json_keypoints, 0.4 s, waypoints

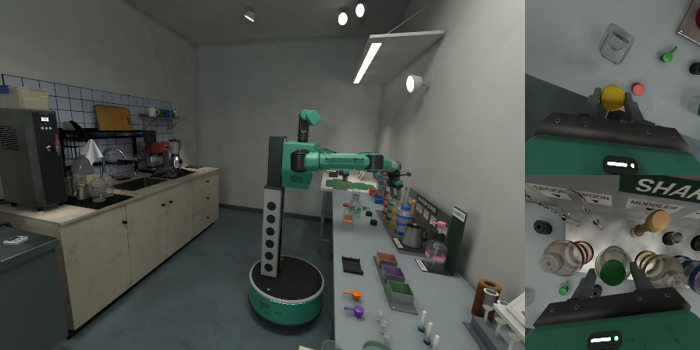R 696 106 178, 20 6 -98, 31 -95 1, 64. L 390 415 169, 20 5 -98, 23 -97 0, 43. Base. Camera 231 -1617 605, -26 94 -20, 96 28 4
{"right": {"points": [671.5, 98.7, 295.0, 683.0, 145.5, 177.3, 709.1, 65.7, 178.1]}, "left": {"points": [366.5, 408.9, 286.0, 397.5, 384.0, 168.5, 382.9, 445.5, 168.6]}, "base": [0.0, 0.0, 0.000]}

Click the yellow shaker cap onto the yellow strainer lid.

{"right": {"points": [658.2, 64.0, 331.2, 669.5, 111.1, 213.6, 695.7, 31.3, 214.2]}, "left": {"points": [415.8, 343.7, 327.7, 443.3, 321.6, 210.1, 435.9, 372.8, 210.1]}, "base": [0.1, -0.4, 0.000]}
